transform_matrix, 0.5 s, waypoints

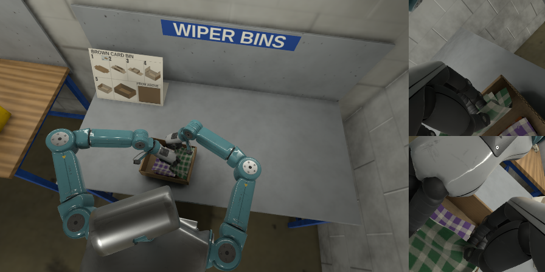R 490 48 961, 0 -9 -100, 3 100 -9, 0, tips 16 41 122, 20 56 124, 4 55 123. L 401 49 961, 0 -9 -100, 2 100 -9, 3, tips 15 -40 123, 22 -58 125, 5 -57 125. Base. Camera 82 -134 1978, 44 5 -90, 20 -98 5
right matrix: -1.000 0.027 -0.004 0.490 0.027 0.995 -0.094 0.048 0.002 -0.094 -0.996 0.961; gripper: 0.000; thumb: 0.016 0.041 0.122; index: 0.020 0.056 0.124; middle: 0.004 0.055 0.123
left matrix: -1.000 0.023 0.000 0.401 0.023 0.996 -0.089 0.049 -0.002 -0.089 -0.996 0.961; gripper: 0.003; thumb: 0.015 -0.040 0.123; index: 0.022 -0.058 0.125; middle: 0.005 -0.057 0.125
base: 0.000 0.000 0.000

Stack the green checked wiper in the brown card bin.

right matrix: -0.999 0.049 -0.010 0.484 0.049 0.990 -0.131 0.100 0.003 -0.131 -0.991 0.918; thumb: 0.017 0.055 0.117; index: 0.020 0.046 0.120; middle: 0.004 0.052 0.122
left matrix: -0.999 0.048 -0.004 0.395 0.048 0.990 -0.131 0.102 -0.003 -0.131 -0.991 0.918; gripper: 0.000; thumb: 0.017 -0.057 0.116; index: 0.021 -0.046 0.120; middle: 0.005 -0.051 0.122
